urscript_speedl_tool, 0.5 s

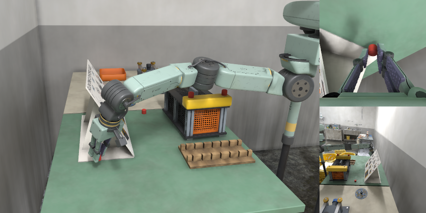R -187 492 867, -31 90 30, -70 0 -72, 20. Base. Camera 549, 1 35 94, 100 -2 0

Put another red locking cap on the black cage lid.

speedl(in_tool([-0.052, -0.063, -0.210, 0.00, 0.00, 0.00]), a=5)
rq_move(255)
set_base([0.000, 0.000, 0.000])
